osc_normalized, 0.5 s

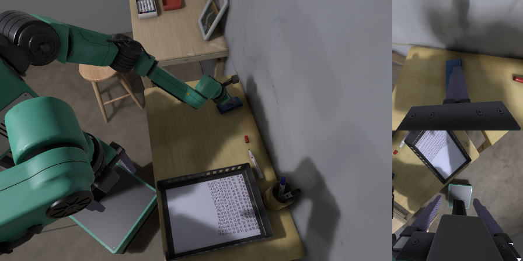R 382 63 405, 0 0 -100, 0 -100 0, 80. L 397 629 46, 30 53 -79, 86 -52 -1, 0. Camera 584 57 854, -27 39 -88, 83 55 -1

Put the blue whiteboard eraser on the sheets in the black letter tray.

[0.007, 0.015, -0.010, 0.000, 0.000, 0.000, -1.00, 0.024, 0.031, 0.056, 0.036, -0.001, 0.000, 0.78]
